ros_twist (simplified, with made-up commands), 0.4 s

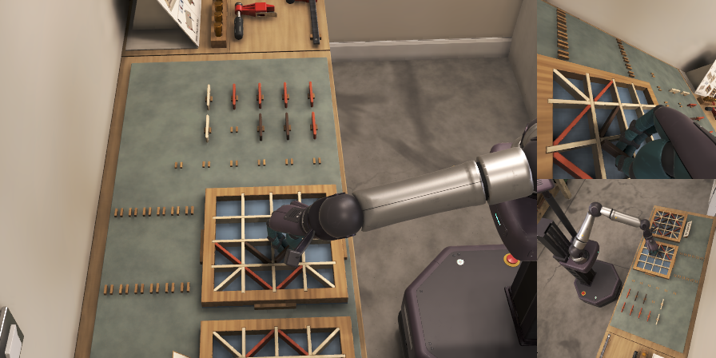R 617 191 50, -3 -7 -100, 75 -66 3, 1, tips 15 39 124, 23 56 125, 6 55 125, -10 42 56, -22 41 51. Base. Camera 658 1020 1254, -1 -64 -77, -100 3 -2

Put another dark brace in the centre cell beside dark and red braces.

twist: {linear: {x: -0.003, y: -0.001, z: -0.009}, angular: {x: 0.06, y: -0.06, z: 0.00}}
gripper: {position: 0.000}
thumb: {thumb_x: 0.000, thumb_y: 0.000, thumb_z: 0.000}
index: {index_x: 0.000, index_y: 0.000, index_z: 0.000}
middle: {middle_x: 0.000, middle_y: 0.000, middle_z: 0.000}
ring: {ring_x: 0.000, ring_y: 0.000, ring_z: 0.000}
little: {little_x: 0.000, little_y: 0.000, little_z: 0.000}
cmd_vel: {linear: {x: 0.000, y: 0.000}, angular: {z: 0.000}}
